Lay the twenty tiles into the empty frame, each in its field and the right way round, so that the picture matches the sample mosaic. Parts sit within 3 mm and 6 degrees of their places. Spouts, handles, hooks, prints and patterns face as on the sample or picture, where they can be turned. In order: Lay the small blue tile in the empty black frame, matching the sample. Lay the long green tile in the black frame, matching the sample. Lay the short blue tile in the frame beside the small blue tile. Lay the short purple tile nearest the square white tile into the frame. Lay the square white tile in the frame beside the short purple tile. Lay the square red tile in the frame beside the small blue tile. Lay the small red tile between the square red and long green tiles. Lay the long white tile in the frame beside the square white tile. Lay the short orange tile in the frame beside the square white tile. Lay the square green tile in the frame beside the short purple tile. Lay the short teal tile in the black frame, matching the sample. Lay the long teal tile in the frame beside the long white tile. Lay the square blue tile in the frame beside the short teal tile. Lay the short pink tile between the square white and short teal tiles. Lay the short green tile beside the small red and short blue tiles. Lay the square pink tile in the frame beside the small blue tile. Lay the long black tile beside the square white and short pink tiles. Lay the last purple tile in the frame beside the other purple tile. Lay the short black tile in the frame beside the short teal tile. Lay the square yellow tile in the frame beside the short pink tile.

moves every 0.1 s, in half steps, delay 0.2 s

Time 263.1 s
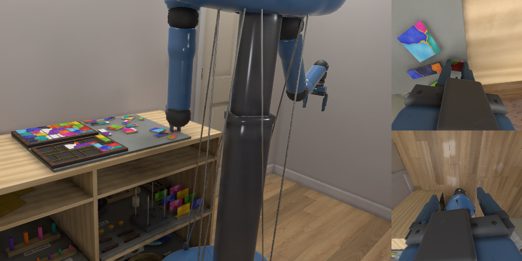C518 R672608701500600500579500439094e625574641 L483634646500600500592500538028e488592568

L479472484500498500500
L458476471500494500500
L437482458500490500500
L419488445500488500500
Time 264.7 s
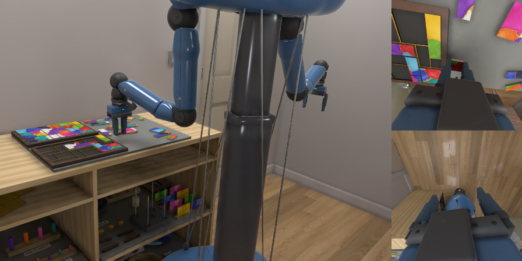C518 R672608701500600500579500439094e625574641 L422626598501600501576499565028e494591569

L481506469499496501500
L490508487
L496510496
hold
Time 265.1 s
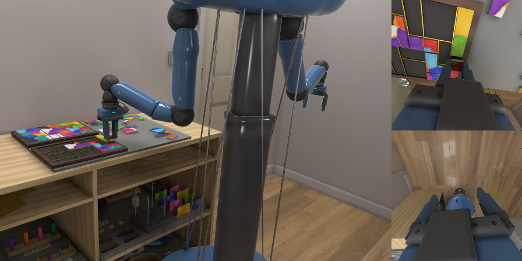C518 R672608701500600500579500439094e625574641 L416627588500600501573500568028e491592571

hold
hold
L501506501
L501512501
L500514500
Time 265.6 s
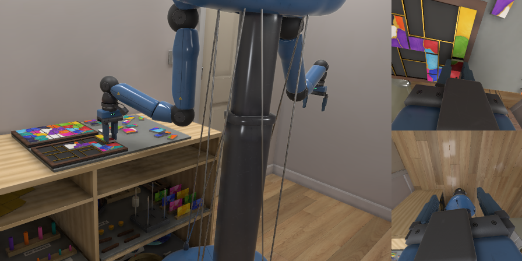C518 R672608701500600500579500439094e625574641 L416629588500600500573500568028e491592571

L500514500500500500511
hold
hold
hold
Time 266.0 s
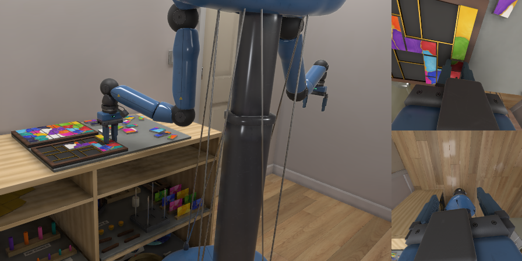C518 R672608701500600500579500439094e625574641 L416631588500600500573500568028e492592571

hold
L500492500
L500484500
L497480508
